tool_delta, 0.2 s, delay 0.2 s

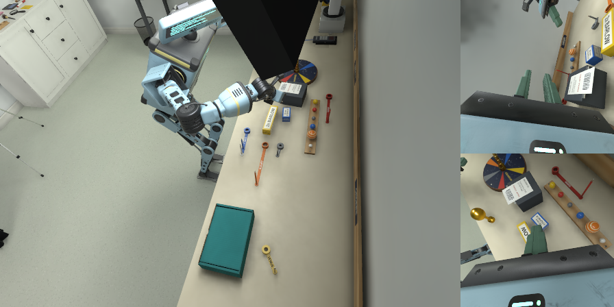R 109 881 946, 41 76 50, 77 0 -63, 0. L 126 866 1240, 40 -12 -91, -3 99 -15, 25. Base. Camera 1082, -12 80 59, 99 14 0

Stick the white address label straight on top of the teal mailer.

R500500500 L502524499494498500507 B500500500
